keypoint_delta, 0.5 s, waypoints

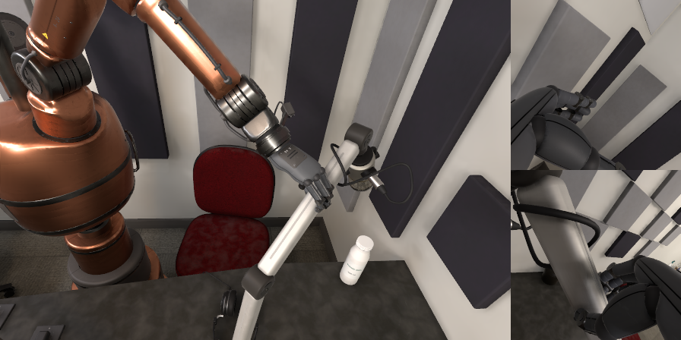R 130 356 382, 36 93 3, 62 -22 -76, 27, tips 14 26 103, 17 65 105, 3 66 105, -11 68 102. L -412 85 1099, 88 8 -48, -47 -10 -88, 81, tips 13 10 103, 18 -89 104, 3 -89 105, -11 -90 102. Camera 1745, 3 62 78, 100 -6 0

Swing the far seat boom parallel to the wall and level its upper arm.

R463538577472506457468511497t502525489i499479495m501485496r500494499 L498501502501499501501499501
